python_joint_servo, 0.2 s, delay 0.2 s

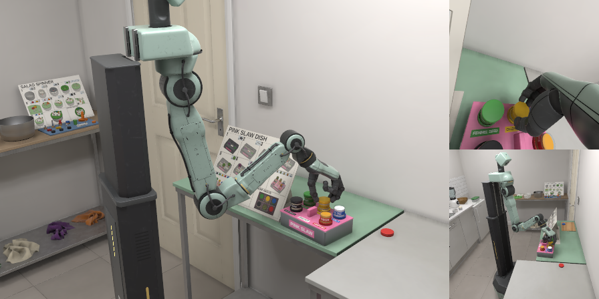R joints 10 5 122 -5 -90 6, 568 -80 111, 1 0 -100, 95 -30 1, 36, tips 20 29 148, 31 84 150, 8 84 149, -14 50 71. Torso joints 701. Base. Camera -447 -1449 891, 39 86 -33, 90 -43 -4
arm.servo_j([0.169, 0.090, 2.129, -0.080, -1.572, 0.106])
arm.gripper.move(0.036)
arm.move_thumb(0.020, 0.029, 0.148)
arm.move_index(0.031, 0.084, 0.150)
arm.move_middle(0.008, 0.084, 0.149)
arm.move_ring(-0.014, 0.050, 0.071)
torso.move(0.701)
base.move(0.000, 0.000, 0.000)

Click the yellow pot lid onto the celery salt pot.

arm.servo_j([0.168, 0.080, 2.102, -0.081, -1.540, 0.109])
arm.gripper.move(0.021)
arm.move_thumb(0.023, 0.065, 0.135)
arm.move_index(0.029, 0.065, 0.145)
arm.move_middle(0.007, 0.065, 0.143)
arm.move_ring(-0.014, 0.051, 0.068)
